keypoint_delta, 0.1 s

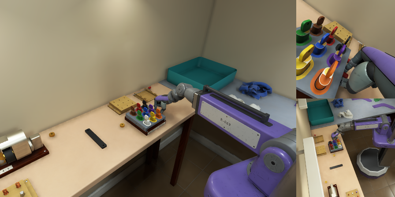R 106 652 889, -12 99 -2, -70 -7 71, 0, tips 14 36 122, 16 63 122, 7 33 70, -8 28 65, -18 31 56. Base. Camera 684, 4 54 84, 100 -8 0

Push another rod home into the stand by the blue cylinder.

R500501501t500500500i500501500m500500501r499500500l501500501 B500500500
